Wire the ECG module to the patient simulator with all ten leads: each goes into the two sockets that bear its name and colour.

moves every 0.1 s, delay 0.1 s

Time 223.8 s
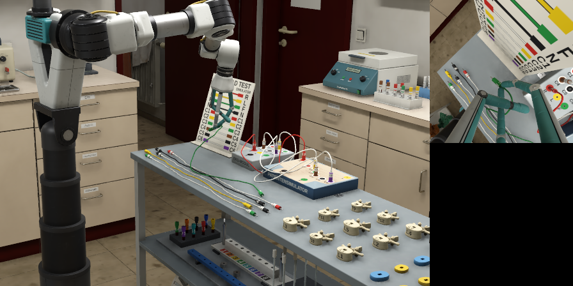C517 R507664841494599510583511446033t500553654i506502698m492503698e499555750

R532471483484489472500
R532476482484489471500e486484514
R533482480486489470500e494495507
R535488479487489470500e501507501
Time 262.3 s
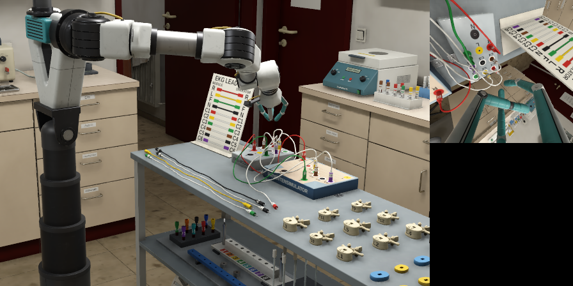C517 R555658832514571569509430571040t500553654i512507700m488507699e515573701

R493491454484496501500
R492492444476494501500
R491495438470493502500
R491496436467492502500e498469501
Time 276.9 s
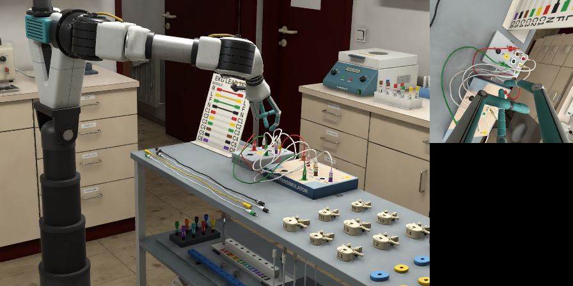C517 R543657803524591535583462540040t500553654i512507700m489507699e515575690

R448497528489527518500
R449497528489528517500
R449498528489528517500e494497559
R449500528490527517500e492498553
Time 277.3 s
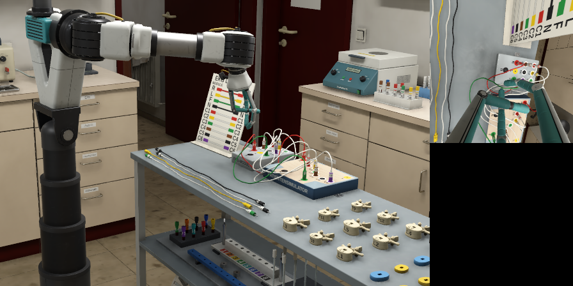C517 R525657811513598516598485513040t500553654i512507700m489507699e514574712

R449501528493527518500e491502545
R448506527497528518500e492509531
R447508525501529518500
R447512524505528517500
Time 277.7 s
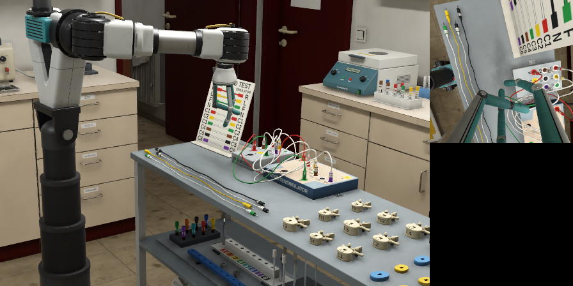C517 R505658821494600507598507479040t500553654i512507700m489507699e511576725

R448514523508528516500
R448517522511528516500
R448518522512528515500
R448518521513528515500
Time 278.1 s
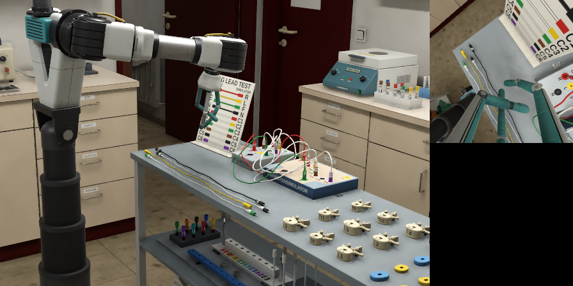C517 R486664830480596521581528449040t500553654i512507700m489507699e510586723

R447518522513528515500e494537486
R452516519511525513500e488549486
R461512516509519510500e476569488
R471509512507514508500e461590488
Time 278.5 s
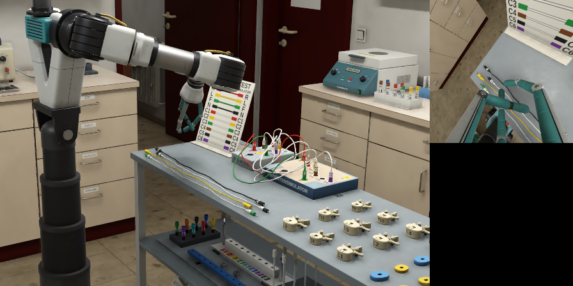C517 R469669839474587541556548432040t500553654i512507700m489507699e506603719

R477509510506512506500e448594490
R480509508505512506500e441586493
R480515510504512505500e440570497
R478526513504511505500e443557500
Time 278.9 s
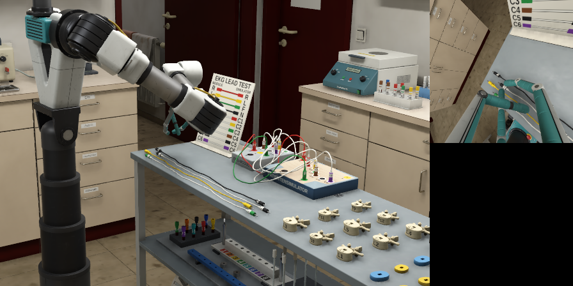C517 R460672843474582551541557429040t500553654i512507700m489507699e487634717

R480534515503509503500e449543502
R485533514e458532504
R492524510e468521504
R496514506e478514503
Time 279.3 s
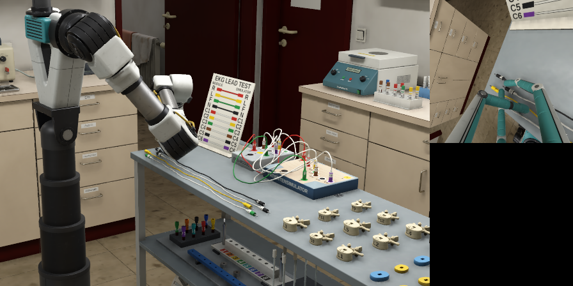C517 R455683848475579556531561427040t500553654i512507700m489507699e471646719

R498506503501500500500e487508501
Re494504500
hold
hold
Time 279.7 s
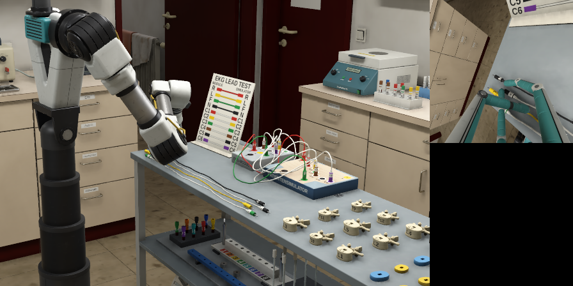C517 R454686849475579556531562428040t500553654i512507700m489507699e467649719

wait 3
R499500500
hold
R499501499
hold
hold
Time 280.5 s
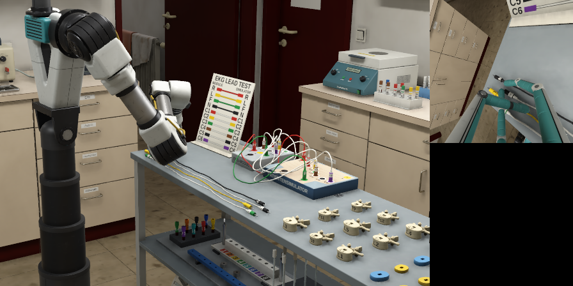C517 R454686849475579557531562428040t500553654i512507700m489507699e467649719

hold
R499502504498497499500e496500509
R498505508496493498500e493499519
R497508513494488497500e497493529
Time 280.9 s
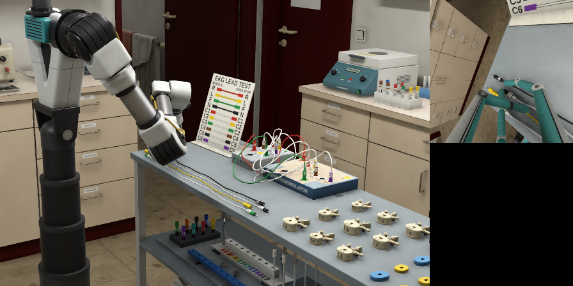C517 R454687850474580554534560428040t500553654i512507700m489507699e466649721

R496511515494486496500e504487532
R496512514494487496500
R496511511496491497500
R496510507498495498500
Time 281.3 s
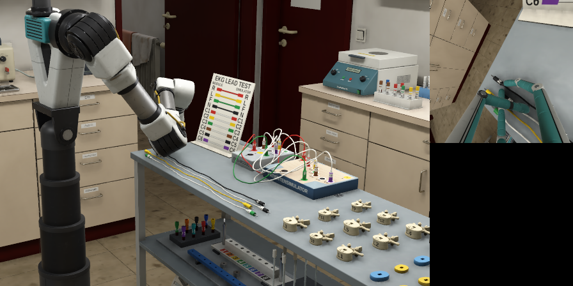C517 R453692854470584544547554430040t500553654i512507700m489507699e467644732

R496510504
hold
Rm498502501
R498502500m496504502
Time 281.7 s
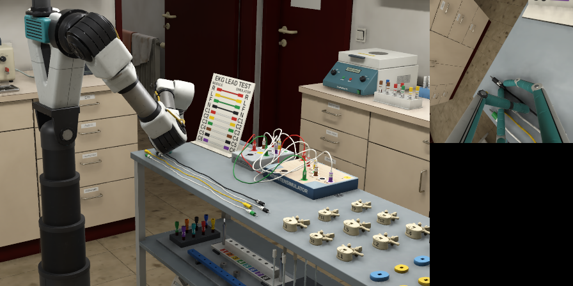C517 R452694855470585543549553431038t500553654i511506699m490504699e467644733

Ri501503501m496506503
Ri501504501m495508503
Ri487495495m513496495
Ri487494495m514495495
R498502500500500500500
Ri491499497m508500498
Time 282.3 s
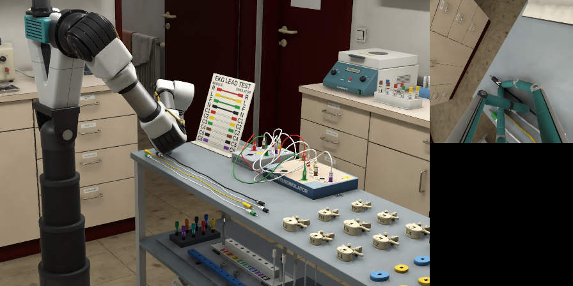C517 R452695855470585543549553431032t500553654i508503698m494502697e466644733

hold
Rm507502498
hold
Rm507501498
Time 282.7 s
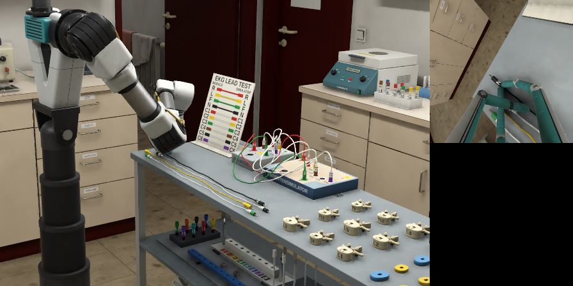C517 R452695855470585543549553431033t500553654i507503698m493502698e466644733

hold
hold
R503487495498498498500
R508472489495496496500
R515455483492492493500
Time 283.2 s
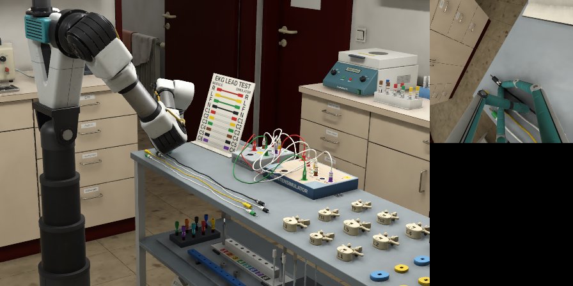C517 R453693854470586542551551431033t500553654i507504698m493503698e467644733

R521447479489489490500e531469515
R529446480486486485500e534459523
R535450482484484481500e532452529
R538456486483482479500e527450532
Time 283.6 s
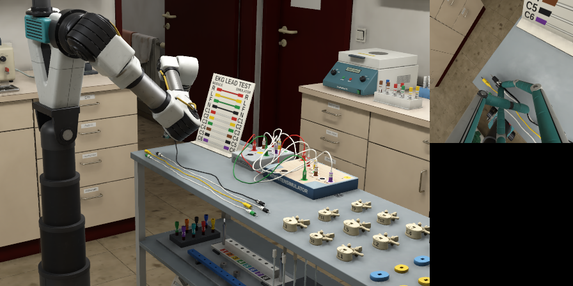C517 R462676846478594527566534433033t500553654i507504698m493503698e476635737

R538460488483481478500e523449531
R538463489483481477500e527440527
R538464488484481477500e531430521
R539466487484481476500e531423516
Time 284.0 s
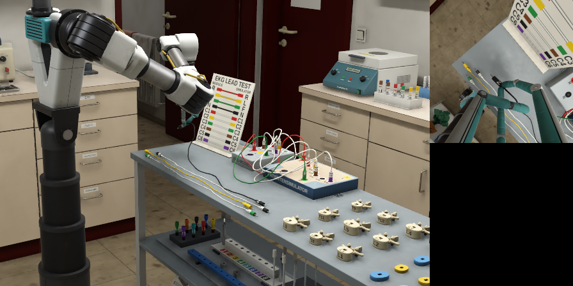C517 R479661840505600502586497449033t500553654i507504698m493503698e489610750

R539469486485482476500e526423512
R541473485487482476500e519436507
R542478484489482475500e514454500
R543486482491481474500e512474492
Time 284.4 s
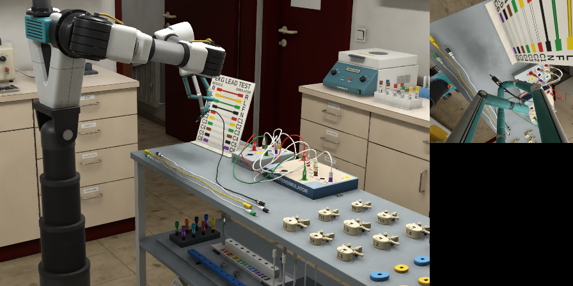C517 R496651834535593491589463473033t500553654i507504698m493503698e496587752

R544492481493481473500e513483486
R544497481495481473500
R546500480497481472500
R546503479497481472500
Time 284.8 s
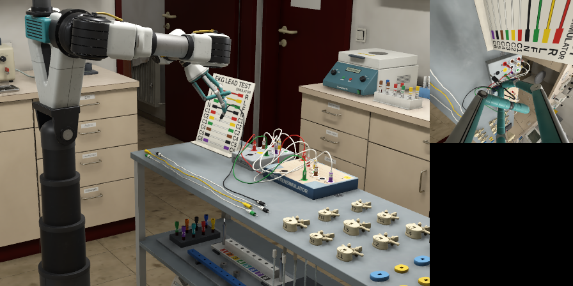C517 R515648827565576497575434496033t500553654i507504698m493503698e502582745

R545505480498482473500e516496470
R540512482498484476500e512500475
R532522486498486481500e508506480
R519530491499491488500e502515489
